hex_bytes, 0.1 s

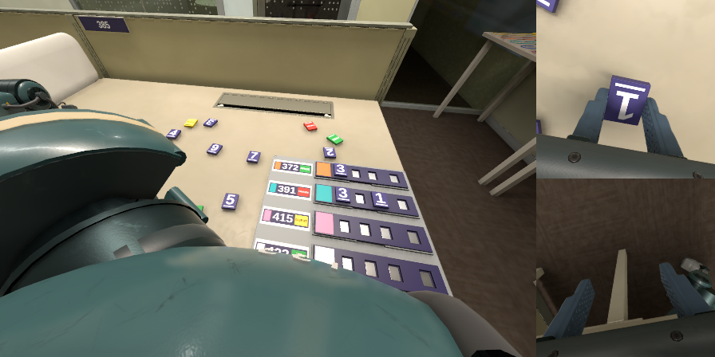R 570 347 110, 1 100 0, -18 0 -98, 72. L -486 391 372, 2 100 1, 100 -2 1, 37. Base. Head 42 49. Camera 458, 0 76 65, 100 0 0

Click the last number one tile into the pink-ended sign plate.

80080080080080080059480C8677E77FF7FE873FCB800800800800800
